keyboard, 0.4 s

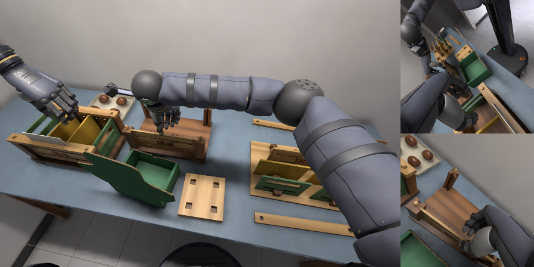R -125 450 379, -6 98 -20, 11 21 97, 14, tips 14 30 125, 21 59 123, 5 57 122, -12 71 122, -28 73 110. L -400 357 344, -9 100 2, -94 -9 32, 44, tips 15 -17 124, 21 -76 126, 4 -76 126, -12 -77 122, -28 -79 109. Base. Head 0 52. Camera 609, 0 78 62, 100 0 0

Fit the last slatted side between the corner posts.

R> d79 r54 w8 i2 q8 l1 z14 thumb 1 0 0 index 0 4 1 middle 0 5 2 ring 0 -5 0 little 1 -6 0
